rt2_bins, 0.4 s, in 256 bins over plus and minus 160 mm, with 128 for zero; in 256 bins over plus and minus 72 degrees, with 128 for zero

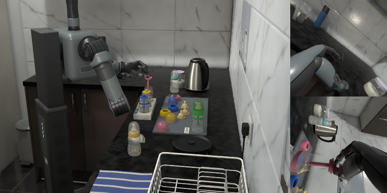R 415 -143 191, 50 -79 -36, 86 40 32, 1, tips 18 34 123, 25 59 125, 6 44 67, -13 42 60. L 476 168 108, 95 -20 -26, -21 -98 0, 68, tips 16 -4 124, 27 -88 125, 6 -89 125, -13 -40 67. Base. Camera -650 -1836 727, 50 81 -32, 85 -53 -1

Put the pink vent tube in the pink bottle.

0 128 128 99 128 128 128 255 128 128 128 128 128 128 128 128 128 128 128 128 128 128 128 128 128 128 74 128 128 128 128 128 128 128 128 128 128 128 128 128 128 128
